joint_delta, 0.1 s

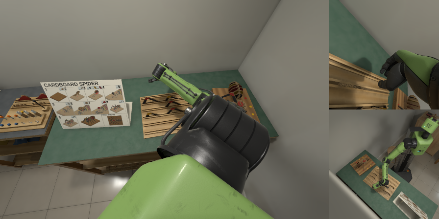R joints 9 42 83 -93 44, 399 -555 119, -42 -16 -89, 48 -88 -7, 20, tips 15 30 124, 23 64 126, 6 64 125, -10 40 66. Torso joints 813. Base. Head -52 58. Camera 92 -55 754, 33 -42 -85, -79 -62 0

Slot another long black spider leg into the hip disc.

R499464542525504501t500500500i500500500m500501500r500500500 B500500500 E500500
